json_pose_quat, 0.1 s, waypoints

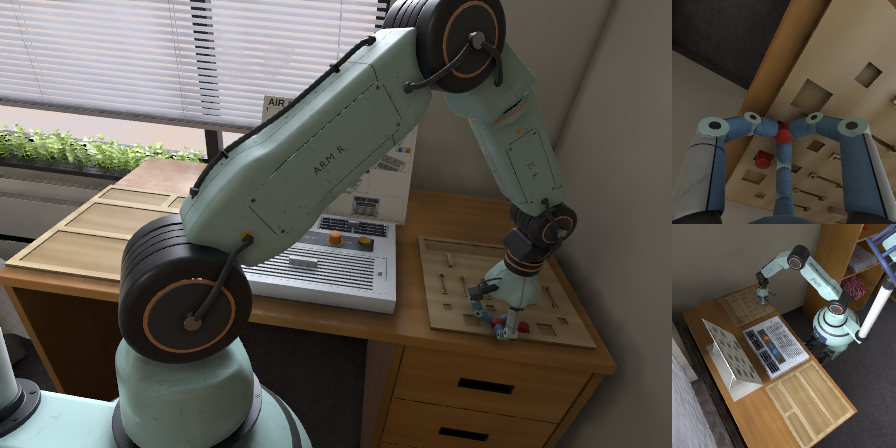R 247 -456 8, 1 0 -100, 100 3 1, 15, tips 0 -16 132, 13 7 132, -14 8 132. Base. Camera -325 -175 562, 84 7 -54, 13 -99 7
{"arm": {"position": [0.247, -0.456, 0.008], "rotation": [0.005, 0.696, 0.718, 0.002], "gripper": 0.015, "thumb": [0.000, -0.016, 0.132], "index": [0.013, 0.007, 0.132], "middle": [-0.014, 0.008, 0.132]}, "base": [0.000, 0.000, 0.000]}

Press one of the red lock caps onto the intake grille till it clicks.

{"arm": {"position": [0.248, -0.454, 0.035], "rotation": [0.003, 0.696, 0.718, -0.004], "gripper": 0.001, "thumb": [0.000, -0.014, 0.131], "index": [0.010, 0.006, 0.130], "middle": [-0.009, 0.006, 0.130]}}
